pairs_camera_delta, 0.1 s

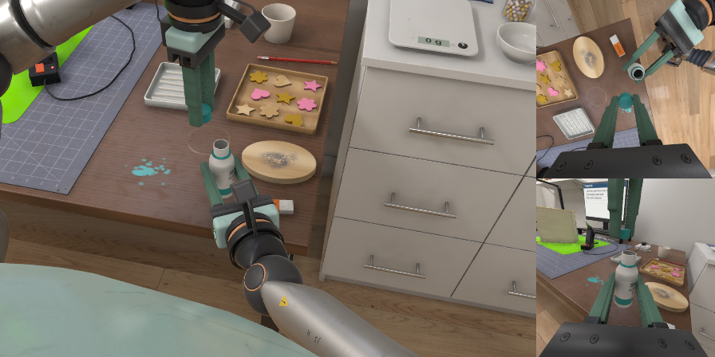R -68 -15 735, -32 -59 74, 95 -22 24, 33. L -91 -95 702, -4 68 73, -37 67 -65, 25. Camera 632, 4 -68 -73

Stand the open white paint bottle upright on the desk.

R: position x=-1 y=+4 z=+5 grip=-33 | L: position x=-20 y=-2 z=+37 rotation rx=-0.2 ry=+5.8 rz=+6.1 grip=-25
